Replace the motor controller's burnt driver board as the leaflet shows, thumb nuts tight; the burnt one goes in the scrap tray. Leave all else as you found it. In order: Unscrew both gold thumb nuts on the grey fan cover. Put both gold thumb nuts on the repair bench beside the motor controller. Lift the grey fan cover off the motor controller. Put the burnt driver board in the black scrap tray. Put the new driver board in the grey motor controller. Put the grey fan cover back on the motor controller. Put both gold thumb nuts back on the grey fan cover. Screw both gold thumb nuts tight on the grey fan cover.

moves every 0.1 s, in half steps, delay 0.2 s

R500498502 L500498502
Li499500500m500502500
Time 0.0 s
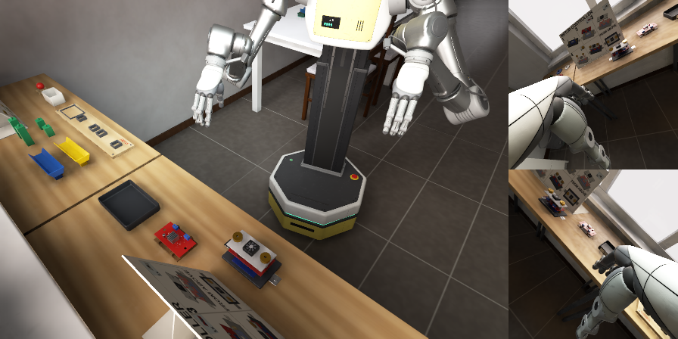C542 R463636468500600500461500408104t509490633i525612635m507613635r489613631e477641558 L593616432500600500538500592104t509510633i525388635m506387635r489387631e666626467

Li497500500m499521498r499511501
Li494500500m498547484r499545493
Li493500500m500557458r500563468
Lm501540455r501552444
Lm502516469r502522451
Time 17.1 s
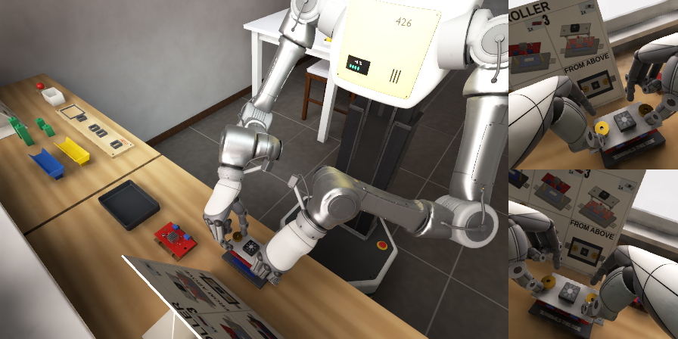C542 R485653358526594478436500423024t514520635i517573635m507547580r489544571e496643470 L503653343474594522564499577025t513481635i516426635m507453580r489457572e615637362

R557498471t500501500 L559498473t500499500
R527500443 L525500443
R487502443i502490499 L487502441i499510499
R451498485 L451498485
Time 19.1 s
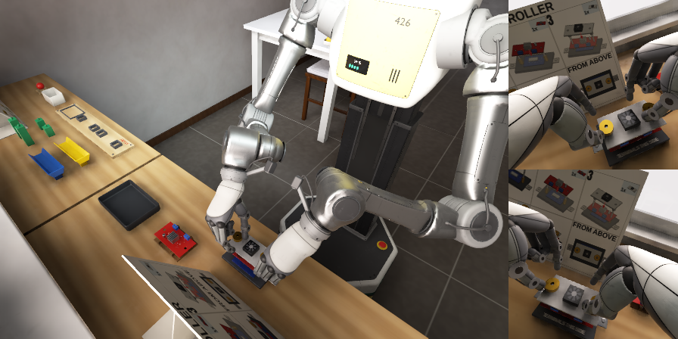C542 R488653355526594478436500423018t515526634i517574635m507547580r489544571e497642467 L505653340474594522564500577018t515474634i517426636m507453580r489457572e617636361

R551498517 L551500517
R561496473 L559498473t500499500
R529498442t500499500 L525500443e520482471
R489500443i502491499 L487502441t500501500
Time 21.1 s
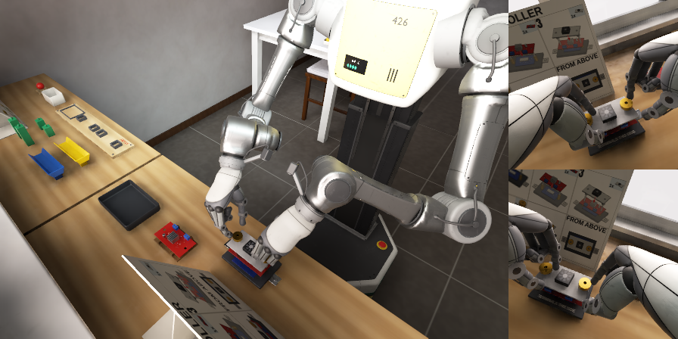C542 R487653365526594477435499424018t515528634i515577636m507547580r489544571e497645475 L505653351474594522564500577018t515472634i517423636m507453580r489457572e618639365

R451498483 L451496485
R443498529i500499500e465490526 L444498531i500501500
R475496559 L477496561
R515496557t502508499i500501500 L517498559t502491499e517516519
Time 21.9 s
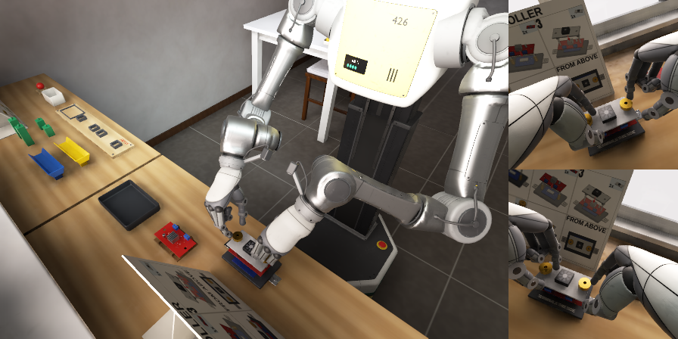C542 R487653365526594477435499424019t515527634i516577636m507547580r489544571e497645475 L505653351474594521564501577018t515473634i517424636m507453580r489457572e618639365

R451498485 L451498485
R441498529i500499500 L446498531i500501500
R473496559 L477494561
R515498557t501508499 L517496559t502491499
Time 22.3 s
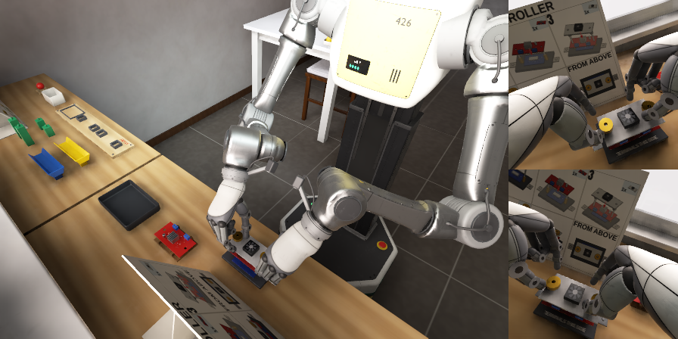C542 R488653356526594478436500423019t514525634i517574635m507547580r489544571e496642468 L505654341474594522564499577020t514476634i516426636m507453580r489457572e617636361

R553500515t501503500 L551500517e546510504
R559498471t500501500 L559500473t500499500
R527498443t500499500 L525500443
R487498443i502490499 L487500441t500501500i499509498
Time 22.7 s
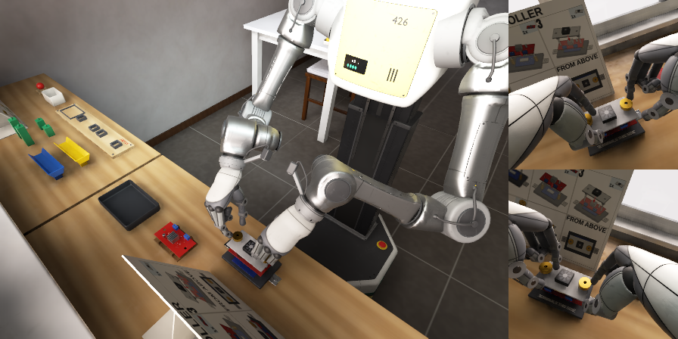C542 R487653365526594477435499424019t515528634i515578636m507547580r489544571e498645475 L505653351474594522564500577018t515472634i517424636m507453580r489457572e618639365

R451498485e465480488 L453496484
R443498529i500499500 L446498531i500501500
R475496557 L477496561
R515498555t501508499 L517496559t502491499
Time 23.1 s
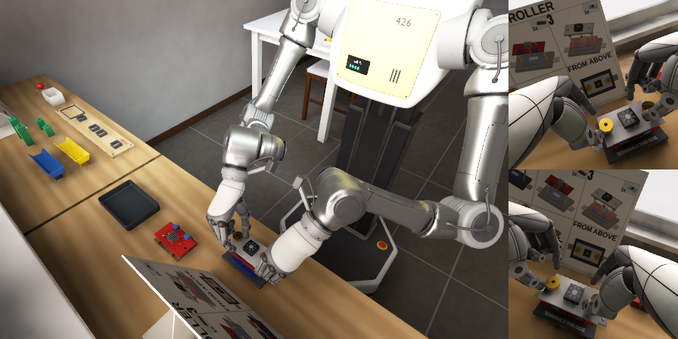C542 R488653356526594478436500423020t514524634i517574635m507547580r489544571e496642468 L505653341474594522564500577020t514476634i517426635m507453580r489457572e617636361

R551500515 L553498517t501496500
R559498473t500501500 L559498473t500499500
R529498442 L525502443e520482471
R493498438i502490499 L491502438i499510498
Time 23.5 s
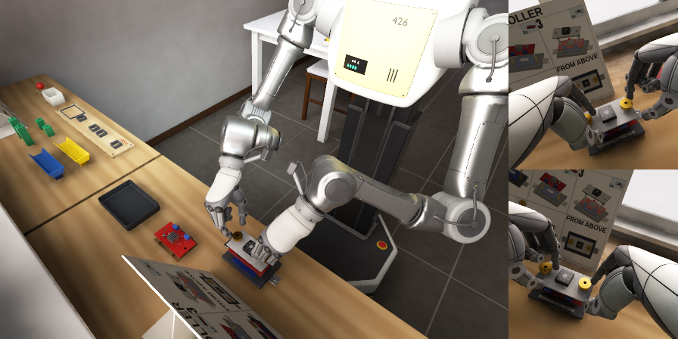C542 R487653365526594477435499424019t515527634i516577636m507547580r489544571e497645475 L505653351474594522564500577018t515472634i517423636m507453580r489457572e618640365

R476498463 L478496461i499505499
R483498489i500499500 Li500501500
Ri500501500 Li500499500
R500496502
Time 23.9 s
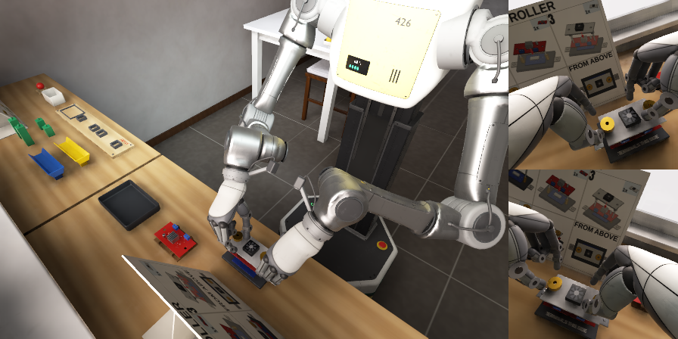C542 R489653355526594479436500423017t515527634i517574635m507547580r489544571e497642466 L506653340474594522564500577016t515472634i517426635m507453580r489457572e619636360

L500498502
hold
L498500502
L498500502
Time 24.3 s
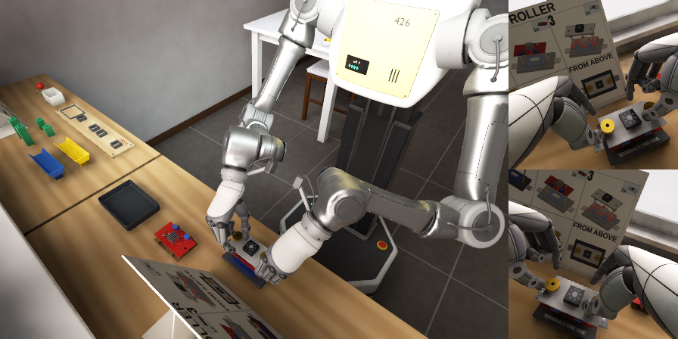C542 R488653355526594478436500423018t515526634i517574635m507547580r489544571e497642466 L506653340474594522564500577017t515473634i517426635m507453580r489457572e618636360

L498500502
Rt500502500 L498500502
hold
Rt500503500
R487498513 L485500515
R462498534 L462500534
R463500554t501504499 L465498554t500497500
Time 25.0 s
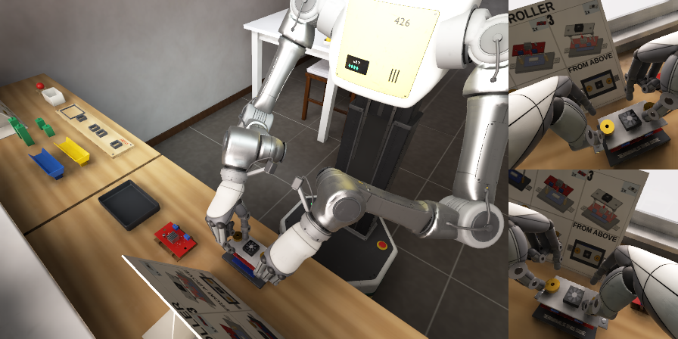C542 R488653355526594478436500423019t514526635i517574635m507547580r489544571e497642466 L506653340474594522564500577018t515474634i517426635m507453580r489457572e618636360

R491498565 L495498564t502491500
R534500540t501508498 L534498540t501492499
R562496495t500500499e521508489 L562498495t500499500
R546496456t500498500e510492459 L546498456
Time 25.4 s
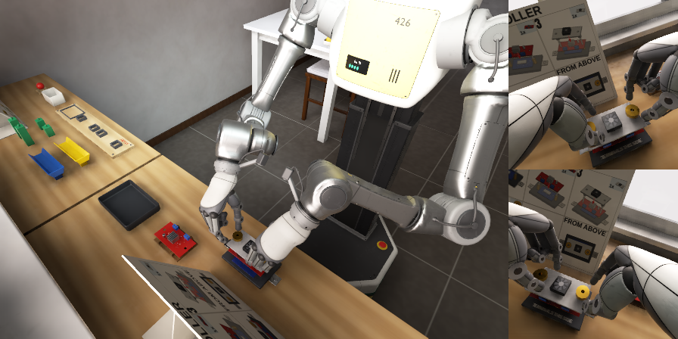C542 R484653363526594478435500424017t515528634i517574635m507547580r489544571e496644474 L501653349474594522564500577018t515474634i517426635m507453580r489457572e614638364

R509500437i501493499 L505502436i499506499
R468500462i501492499 L466498460i499509499
R442498509t500499501i500498500 L440496507i500502500
R456496548 L458496546e463502512
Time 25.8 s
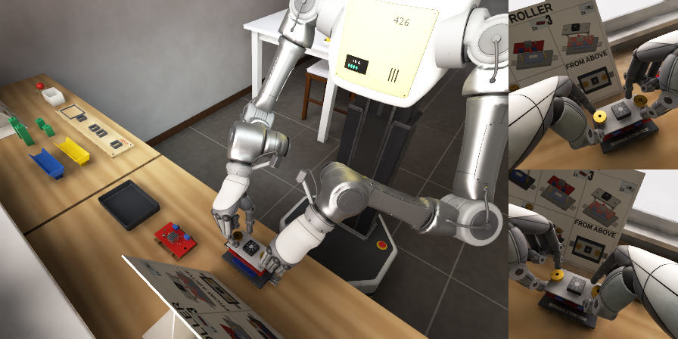C542 R491653358526594478435500424017t515528634i516576635m507547580r489544571e498643469 L508654343474594522564500577018t515472634i517424635m507453580r489457572e620638362

R491496567 L495498566t502491499i500499500e497516520
R536498540t501507499 L536498540t502491498
R564498493t501502500 L562498495t500498499
R546498456 L544498456
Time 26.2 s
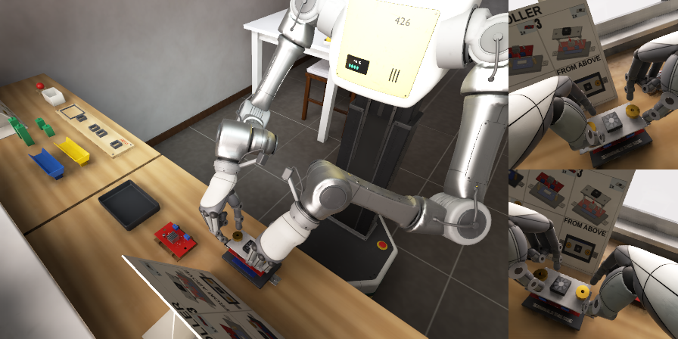C542 R484653363526594478435500424019t514526635i517574635m507547580r489544571e495643474 L501653348474594522564500577018t514474635i517426635m507453580r489457572e614638364

R509500437t500499500 L505502436i499506499
R466498462i501492499 L466498462t500501501i500508499
R442498509i500498500 L442498509i500502500
R458498548i499500500 L458496548
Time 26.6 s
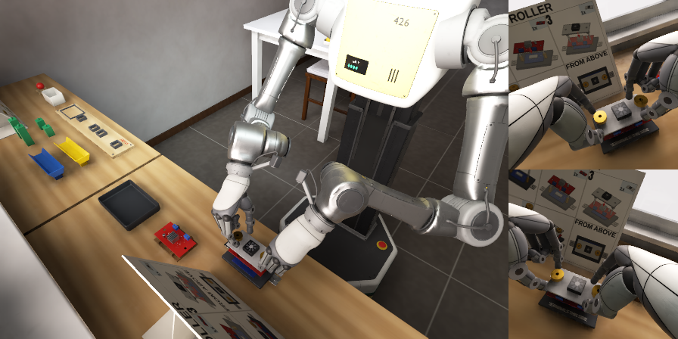C542 R491653358526594478435500424018t515528634i516575636m507547580r489544571e498644469 L508653343474594522564500577017t515472634i516424635m507453580r489457572e620638362

R493498566t501507499i500501500 L495496566
R536498540t501506499 L536498540t502492499
R562498493t500502500e521506489 L562500495t500498499e556504493
R544496454 L544500456
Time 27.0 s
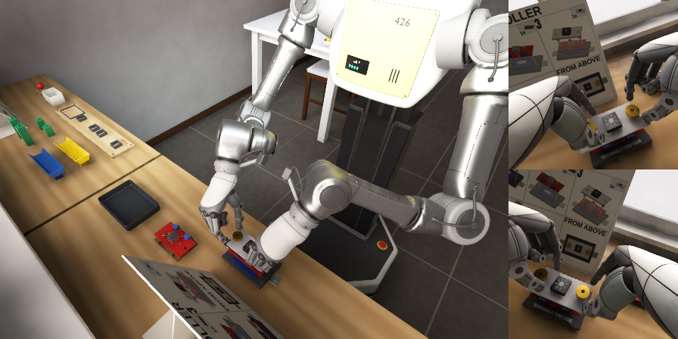C542 R484653363526594478436500424019t514526634i516574636m507547580r489544571e496644474 L501653349474594522564500577019t514474635i517426635m507453580r489457572e614638364

R509500437t500499500i502492499 L505502434t500501500
R468498462i501492499 L466498460i499508499
R442498509i500498500 L442496509i500502500
R456496548 L458496548
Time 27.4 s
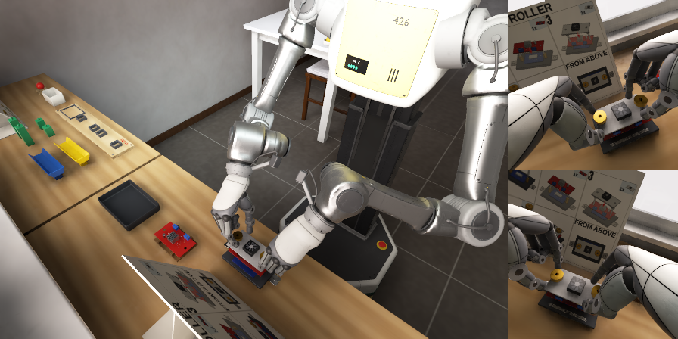C542 R491653358526594478436500424018t515528634i516576635m507547580r489544571e498644469 L508653343474594522564500577017t515472634i517424636m507453580r489457572e620637362

R493498566t501507499i499501500 L495498566t502491499
R536498540t501507499 L536498540t502491499
R562498493t500502500 L562498495t500498500i499500500
R546496456 L544498456
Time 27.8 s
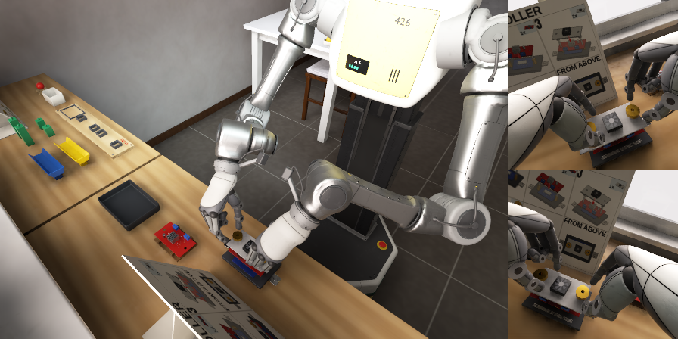C542 R484653363526594478436500424019t514526634i516574635m507547580r489544571e495644474 L501653348474594522564500577018t514474634i517426636m507453580r489457572e614638364

R509500437t500499500i502492499 L505502436t500501500
R468498462i502491499 L466500462t500501500i500508498e465478476
R440498509i500498500 L442498509i500502499
R456498548 L458496548
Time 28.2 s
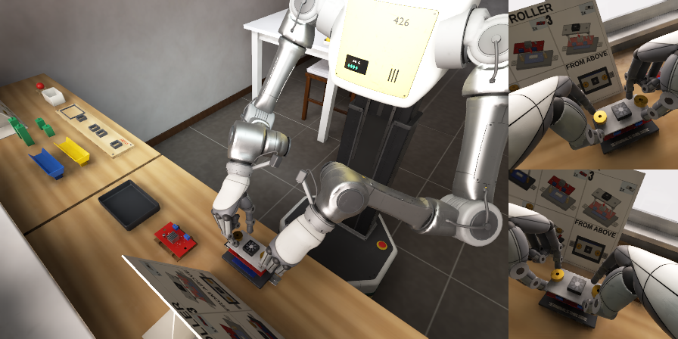C542 R491653358526594478436500424018t515528634i516576635m507547580r489544571e498644469 L508653343474594522564500577017t515472634i516424636m507453580r489457572e620638362

R493498564 L495496566t502491499
R536498538t501506500 L536498540t501493499
R562498493t500502500e521508489 L562500495t500498500i500499501
R546496456 L544498456
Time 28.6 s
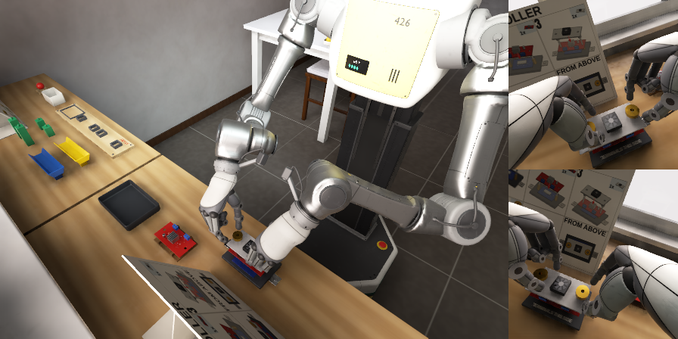C542 R484653363526594478436500424019t514526634i516574635m507547580r489544571e496644474 L501653349474594522564500577018t514474634i516426635m507453580r489457572e614638364

R509500437t500499500 L505502436t500501500i499506499
R466498462i502492499 L464498462i500507499
R440498509i501498500 L440498509i500502499
R458498548 L458496548
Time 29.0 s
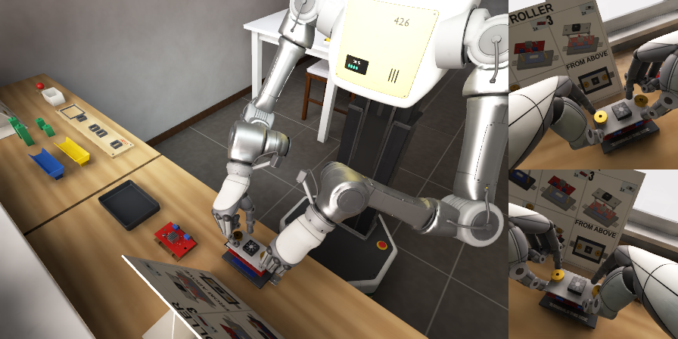C542 R491653358526594478436500424018t515528634i516575636m507547580r489544571e498644469 L508653343474594522564500577017t515472634i516424636m507453580r489457572e620638362

R493498566t501508499i499501500 L497498566t502491499e497514522
R536498540 L538500540t501493499
R562496493t500502500 L562498493t500498500
R544498468 L542500466
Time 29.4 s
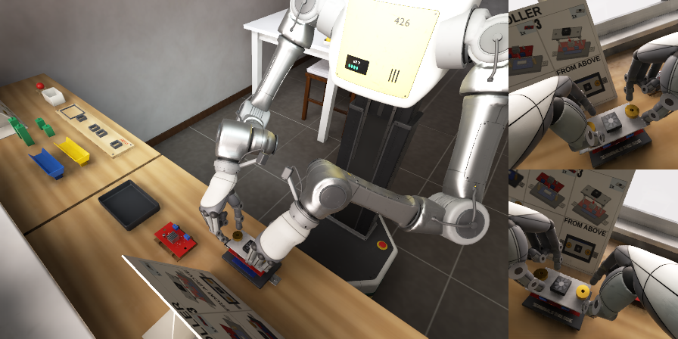C542 R484653363526594478436500424019t514526634i517574636m507547580r489544571e495644474 L501653349474594522564500577018t514474634i516426635m507453580r489457572e614638364

R505502472t500499500i502492499 L501506472i499506500
R474502491i502491499 L474502493i500508499
R474500503i500496500 L474496503i500503500
Ri500499500 Li500501500
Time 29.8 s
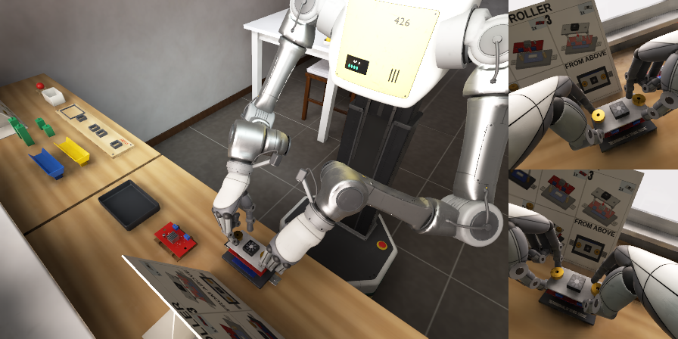C542 R491653360526594478436500424018t515528634i516576635m507547580r489544571e498644471 L508654346474594522564500577018t515473634i516424635m507453580r489457572e620638363

Ri499501500
L504498500
hold
hold
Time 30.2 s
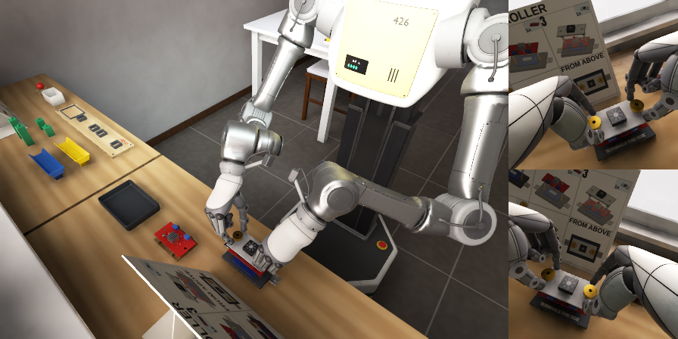C542 R487653361526594478436500423017t515527634i517573635m507547580r489544571e497644471 L504654346474594522564500577017t515473634i516426636m507453580r489457572e617638363

R502500500 L504498502
hold
hold
hold
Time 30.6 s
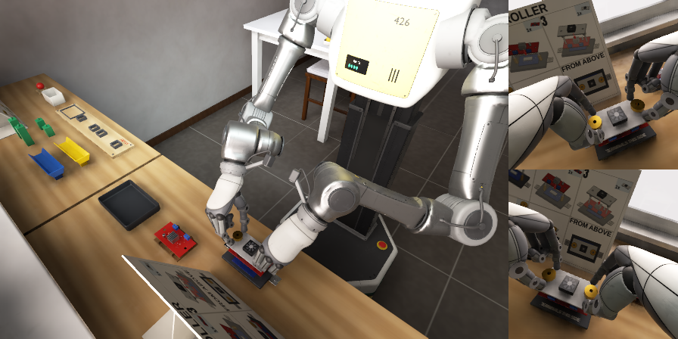C542 R487654360526594478436500423018t515527634i516574635m507547580r489544571e497644471 L505654346474594522564500577017t515473634i516426636m507453580r489457572e617638363

hold
Rt500503500i500497500 Lt500497500i500504500
Rt501507500i500493500 Lt501494500i500507500
Rt502509500i501490500 Lt502491500i501510500
Rt502510500 Lt502491500i501506500
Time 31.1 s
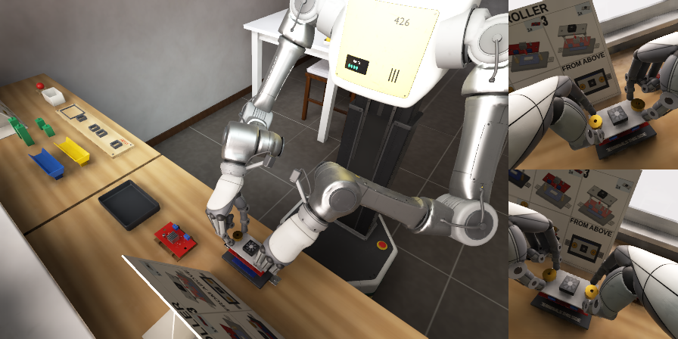C542 R488654360526594478436500423017t515527634i516574635m507547580r489544571e497644471 L505654346474594522564500577016t515472634i516427636m507453580r489457572e618638363

Rt500504498i501495498r500500499 Lt500498499i501505498r500500499
Rt501510496i502489495m500500497r500500497 Lt500492497i501511496m500500498r500500497
Rt501515495i502484494 Lt501486495i502517494m500500496
Rt501516495m500500496r500500497 Lt501485495r500500497
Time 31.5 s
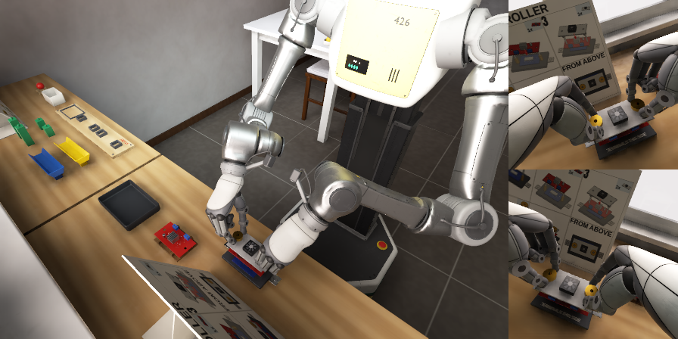C542 R488653360526594478436500423010t515532635i517569636m507547580r489544571e497644471 L505653346474594522564500577009t516467635i517431636m507453580r489457572e618638363

R502496502t501516495m500500497r500500497 L502496502t501483495i503517494m500500497r500500497
R502494502t501516495m500500497r500500497 L502494502t501484495m500500497r500500497
R500488502t501515495m500500497r500500497 L500490502t501484495i503518494m500500497r500500497
R500482502t501515495m500500497r500501497 L500482502t501484495m500500497r500499497
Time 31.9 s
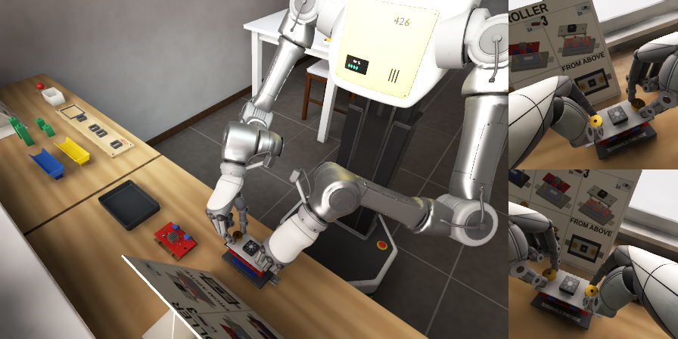C542 R488654360526594478436500423009t516533634i517568635m507548576r489544567e497644471 L505654346474594522564500577008t516467634i516432635m507453576r489457567e618638363

R496476508t501515496m500500497r500501497 L508476498t501484495m500500497r500499497
R487470517t501515496m500500497r500501497 L519470489t501484495m500500497r500499497
R470476536t501515496m500500497r500501498 L541476478t501484495m500500497
R451490559t501515495m500500497 L566488464t501484495m500499497r500499498
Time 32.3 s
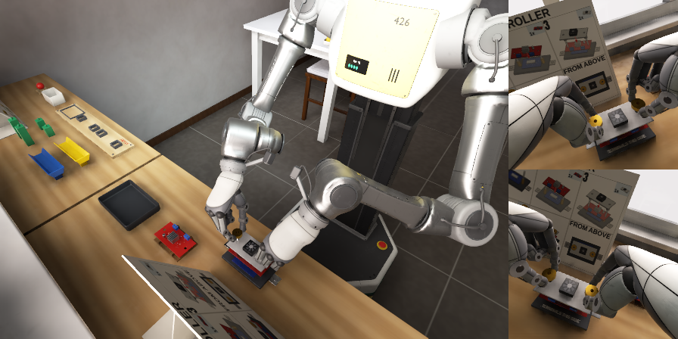C542 R487651361526594478436500423009t516533633i516568635m507548572r489544563e496643471 L505651345474594522564500577008t516467634i517433635m507453572r489456563e617637362

R446516569t501510497i502490497m500501498r500502499e474502569 L578516460t501484495
R451544565t500505499i501494499 L570546464t501484495r500498499
R466566546t500506499 L549568475t501484495
R485576523t500508498i501492498 L523576487t501484495
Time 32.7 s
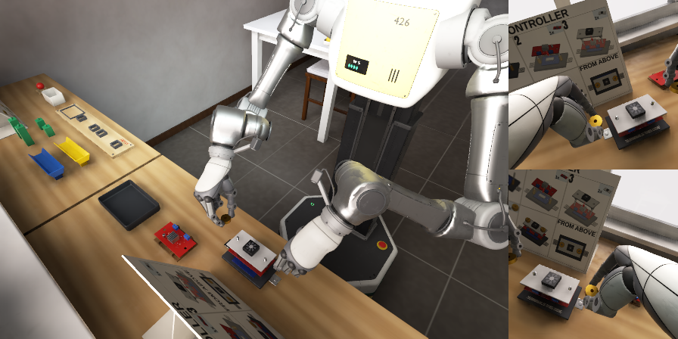C542 R479649371526594478436500423009t516533634i516568635m507548568r489546561e492643480 L517649339474594522564500577009t516467634i517433635m507452568r489455561e628636360

R496566506t500510497i501490497 L508566498t501484495e515512517
R502546502t501512497i502488496 L502546502t501484495i503517495
R502528502t501513497i502487496 L502528502t501484495
R502520502t501513496 L500518502t501484495
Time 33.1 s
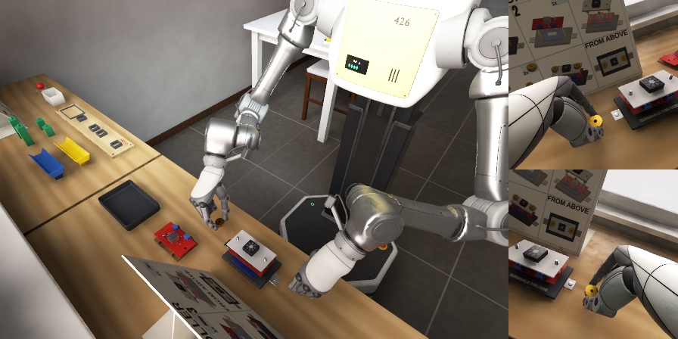C542 R474663376526594478436500423010t516532634i516568635m507549568r489547560e494646489 L523663335474594522564500577009t516467634i517433635m507452568r489453560e636639364

R500512502t500511497i501490497 L500512502t501484495i502517494
Rt500506499i501494499 Lt501484495
Rt500506499 Lt501484495
Rt500507498i501493498 Lt501484495
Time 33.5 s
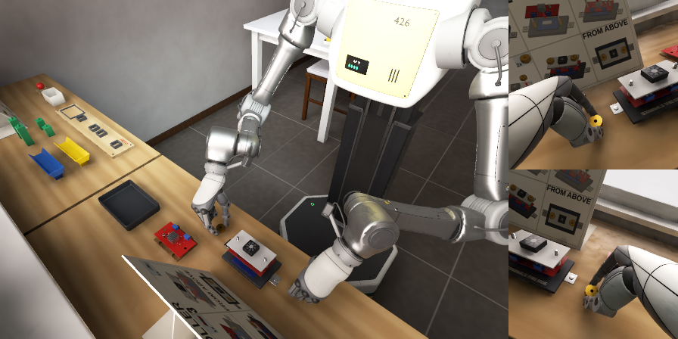C542 R474668376526594478436500423010t516533634i516568635m507549568r489547560e496647490 L523668335474594522564500577009t516467634i517433636m507452568r489453560e637640365

Rt500508498i501490497 Lt501484495
Rt500504499i500495499 Lt500492498i501509498
Rt500500501i500501500 Lt500499500i500500501
Rt500499500 Lt500501500i500499500
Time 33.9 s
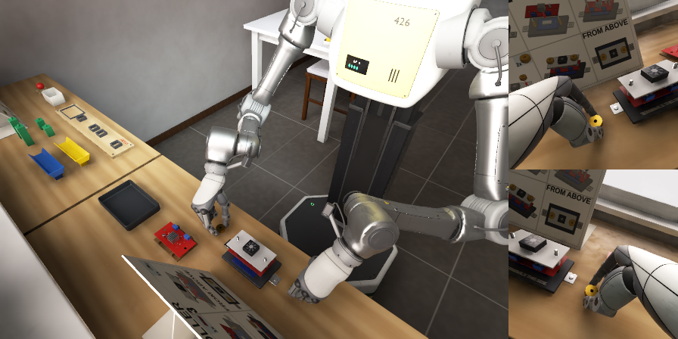C542 R474668376526594478436500423010t516532634i516568635m507549568r489547560e496647490 L523668335474594522564500577009t516467634i516433635m507452568r489453560e637640365

Ri500501500
Rt500498500 Lt500500499i500499499
Ri500501500 Lt500501500i500499500
Rt499494500i500505500m500500501 Lt499505500i499495500m500500501
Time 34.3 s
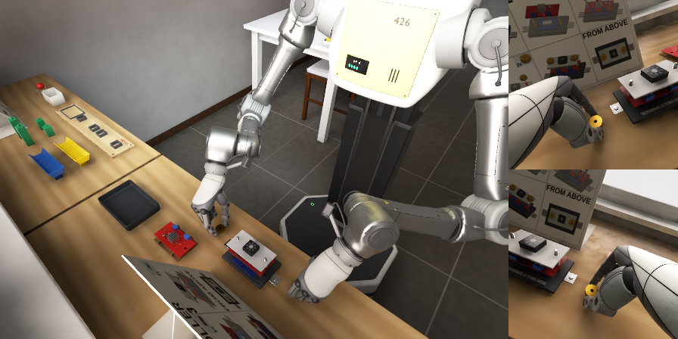C542 R474668376526594478436500423012t516532634i516571636m507549568r489547560e496647490 L523668335474594522564500577011t515469634i516431636m507452568r489453560e637640365

Rt498489500i500509500m500501504r500498505 Lt499510500i500489499m500500502r500502505
Rt498487500i500507500m500498508 Lt498512500i500487499m500501507
Rt498489500m500498508r500499506 Lt498511501i500492500r500501506
Rt499492500m499499507r500499506 Lt499509501i500499501m499500507r500501506
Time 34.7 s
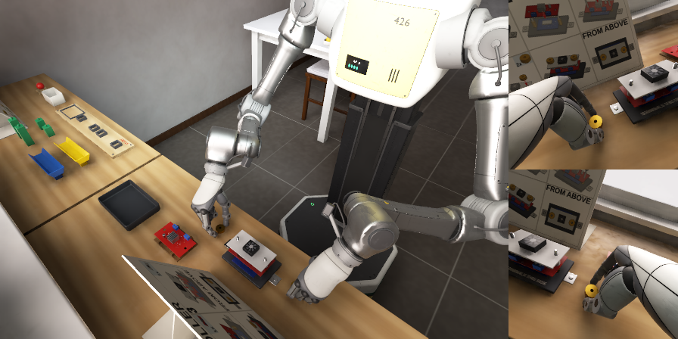C542 R474668376526594478436500423018t515528634i516576636m507549569r489546561e496647490 L523668335474594522564500577017t515472633i516426635m507452569r489454562e637640365

Li500503501m499500506r500501505
R502492502r500499503 L502492502
R502476502t500498501i500499500m500500501r500499502 L502478502m500500502r500501502
R496448504t500503501m500500501 L500448502t500499500
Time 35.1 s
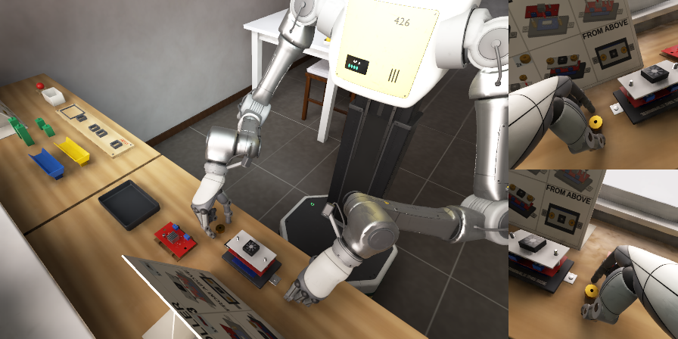C542 R474668377526594478436500423029t513519634i516580636m507547579r489544570e496647490 L523668335474594522564500577028t514480634i516420636m506453578r489456570e637640365

R491422511502500504500t501505500 L498418504t501495500
R481416521509500510500t501505500 L485406513498500496500t501494500
R470424532517500519500 L465414526493500490500
R460434540523500527500 L440436541487500485500
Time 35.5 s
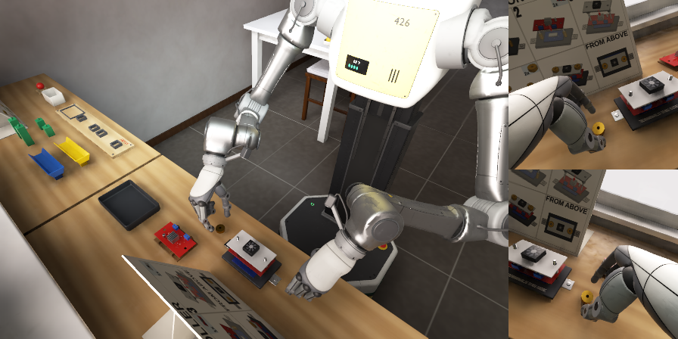C542 R473659377525594478435500424028t513519634i516579636m507547580r489543571e493645489 L523659335473594522564500577029t513482634i516421636m506453580r489457572e636638362

R454438544526500529500 L421464554481500477500
R460448540523498525500 L409484561476500471500e365470491
R470462532517498519500 L407496565476502471500e362464501
R483476519511500511500 L423512554481502477500e389472514
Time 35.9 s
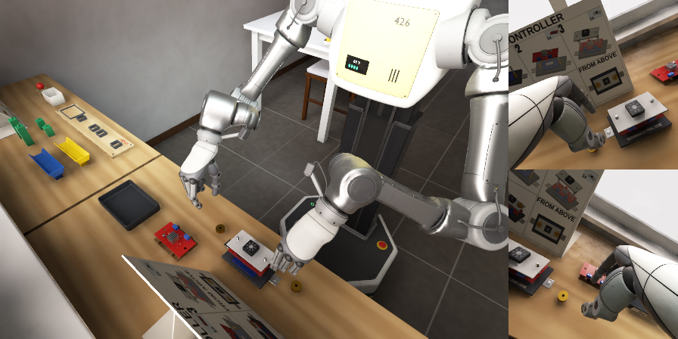C542 R465645385509599491435499424025t514522634i516579636m507547580r489543571e482638486 L513646342483598514564500577025t514478634i516421636m507453580r489457572e618634357

R494488508 L450534537487500487500e435490521
L475542519494500494500
L494536508
L502520502
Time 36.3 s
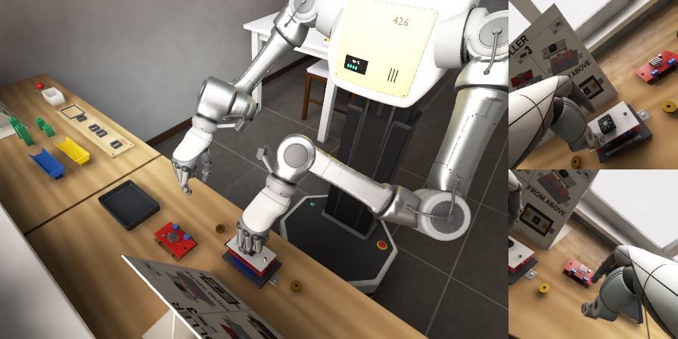C542 R460640390500600499436499424025t514522634i516579636m507547580r489543571e477634486 L497649352500600500564500577025t514478634i516421636m507453580r489457572e597629359

L504508500
hold
hold
hold
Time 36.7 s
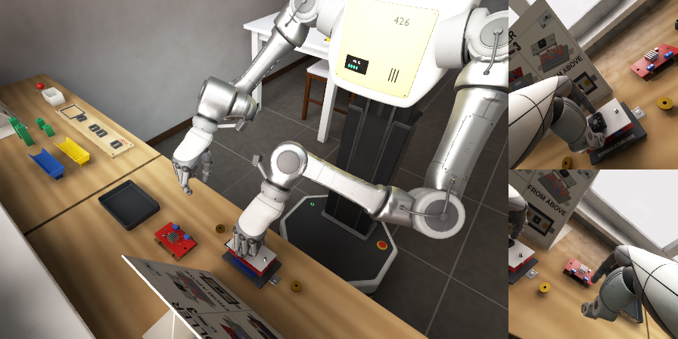C542 R460640390500600500436500424025t514522634i516579636m507547580r489543571e477634486 L496654353500600500564500577025t514478634i516421636m507453580r489457572e596630361

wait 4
Lt501497500i500505500
Lt501493500i500508500
Lt501491500i500511500
Lt502490500i501511500
Lt501495500i500503499
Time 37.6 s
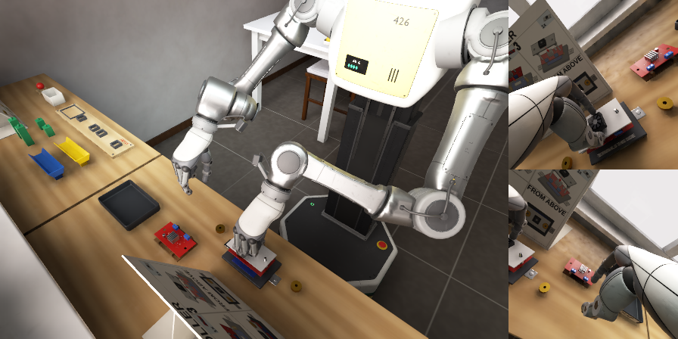C542 R460640390500600500436500424025t514522634i516579636m507547580r489543571e477634486 L496654353500600500564500577020t514475634i517425636m507453580r489457572e597630361

Lt500493498i501510497m500500499r500500499
Lt501486495i502517494m500500496r500500497
Lt501480493i503522492
L504490502t501480494i503521493m500500497r500500497
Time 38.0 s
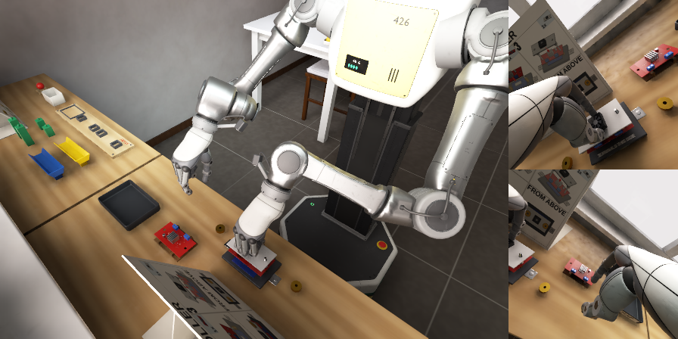C542 R460640390500600500436500424025t514522634i516579636m507547580r489543571e477634486 L496654353500600500564500577014t515471635i516429636m507453580r489457571e597630361

L504478502t502479494i504521493m500500497r500500497
L502464502t502480494m500500497r500500497
L502454502t501480494i503522493m500500497r500500497
R508498496 L508448498t501480494m500500497r500499497
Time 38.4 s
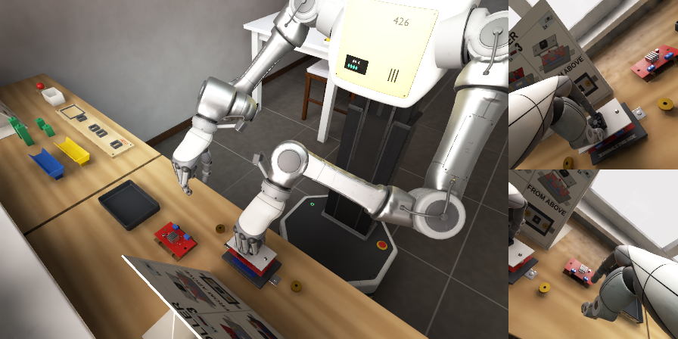C542 R460640390500600500436500424025t514522634i516579636m507547580r489543571e477634486 L496653353500600500564500577013t515470634i516430636m507452575r489457567e596630361

R517500487 L518444491t502480494m500500497r500499497
R534502468 L541454476t502480494m500500497r500499497e521486473
R551502449 L568476454t502480494m500500497r500499498e554496465
R567504432e520502431 L587494439t502480494m500499498r500499498e580502466
